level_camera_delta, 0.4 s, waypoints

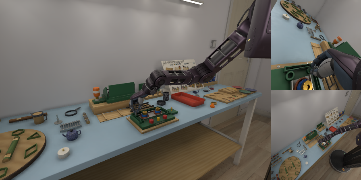R 1 296 613, -4 100 0, -96 -4 26, 4, tips 12 30 105, 20 46 105, 4 49 106, -9 36 49, -18 35 44. Base. Camera 355, 0 29 96, 100 1 0

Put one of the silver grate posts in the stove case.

R500499500500500500512t500493500i501509500m500508500r500499501l501500500 B500500500
